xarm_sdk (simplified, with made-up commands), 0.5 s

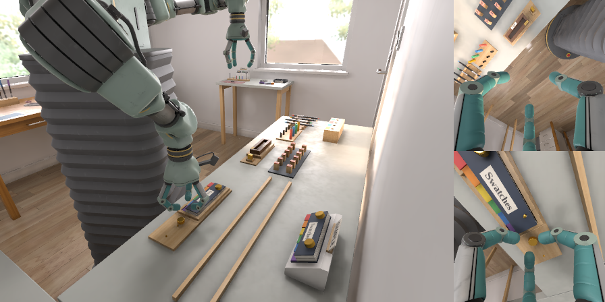R 306 -264 49, 0 0 -100, 11 -99 0, 34, tips 0 -25 132, 22 12 132, -22 13 133. L 405 281 354, 0 0 -100, -62 -78 0, 75, tips 0 46 146, 39 -23 146, -39 -23 146. Base. Camera 485 -775 460, -12 90 -43, 99 12 -3
right.set_servo_cartesian([305.9, -264.2, 49.0, -180.0, -0.1, 6.2])
right.set_gripper_position(203)
right.move_thumb(0.0, -25.4, 132.2)
right.move_index(21.6, 12.0, 132.1)
right.move_middle(-21.5, 12.5, 132.5)
left.set_servo_cartesian([405.1, 281.3, 354.3, -179.7, -0.1, -38.6])
left.set_gripper_position(449)
left.move_thumb(0.0, 45.6, 146.3)
left.move_index(39.4, -22.7, 146.3)
left.move_middle(-39.5, -22.8, 146.2)
base.move(0.0, 0.0, 0.0)

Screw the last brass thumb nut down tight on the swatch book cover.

right.set_servo_cartesian([290.5, -291.0, 44.8, -180.0, 0.2, 46.3])
right.set_gripper_position(201)
right.move_thumb(0.0, -25.8, 132.1)
right.move_index(21.9, 11.5, 132.0)
right.move_middle(-21.8, 12.6, 132.7)
left.set_servo_cartesian([405.2, 281.3, 354.6, -179.7, -0.1, -38.6])
left.set_gripper_position(447)
left.move_thumb(0.0, 46.0, 146.3)
left.move_index(40.0, -22.9, 146.3)
left.move_middle(-40.1, -22.9, 146.3)
base.move(0.0, 0.1, 0.0)
